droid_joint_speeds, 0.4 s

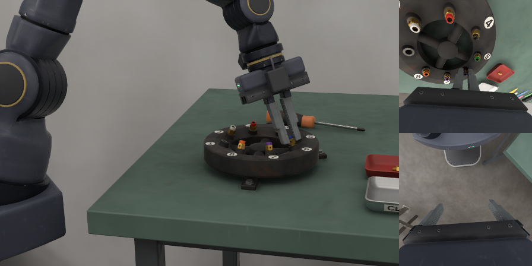R joints -31 26 21 75 -21 97 52, 377 11 295, 0 0 -100, 0 100 0, 110. L joints 48 5 -25 107 22 36 -105, 236 597 63, 34 16 -93, 21 95 24, 10. Torso joints 466. Camera 1119 -15 408, -85 43 -30, 45 89 -2

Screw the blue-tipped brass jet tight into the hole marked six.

[0.00, 0.00, 0.00, 0.00, 0.00, 0.00, 0.00, 0.00, 0.11, -0.01, 0.12, 0.01, -0.02, -0.02, -1.56, 0.77, 0.000]
